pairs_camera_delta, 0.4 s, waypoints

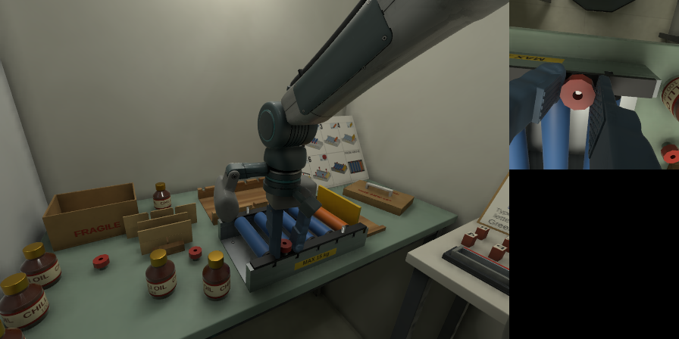R 47 159 457, -2 94 35, -96 8 -27, 28. Base. Camera 377, 3 -94 -34

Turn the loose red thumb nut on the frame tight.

position x=+2 y=-5 z=+12 rotation rx=-1.0 ry=+51.7 rz=+19.6 grip=-10 | base forward=+0 left=+0 turn_left=+0.0
